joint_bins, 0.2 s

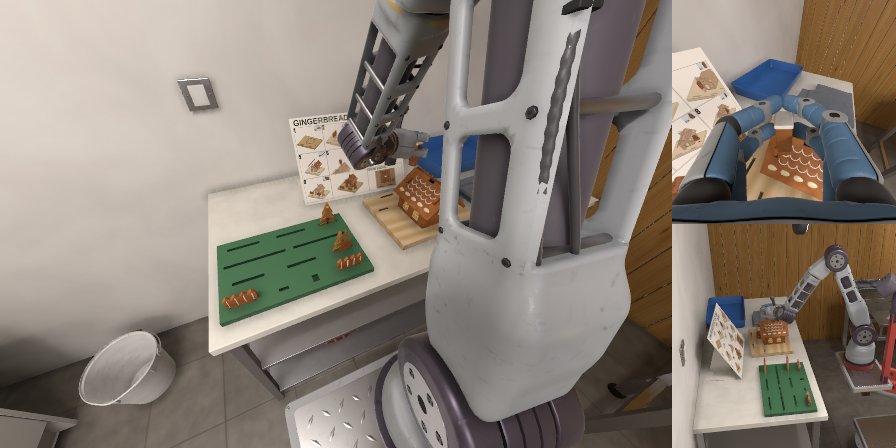R joints 8 17 130 73 -61 52, 768 -279 265, 36 -90 -27, -91 -39 10, 0, tips 18 -8 146, 18 5 146, -18 16 146, -18 -17 146. Torso joints 406. Base. Camera 290 159 531, 67 -27 -69, -38 -93 0

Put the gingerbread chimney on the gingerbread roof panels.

133 139 116 141 106 119 0 128 128 128 128 128 128 128 128 128 128 128 128 128 128 128 128
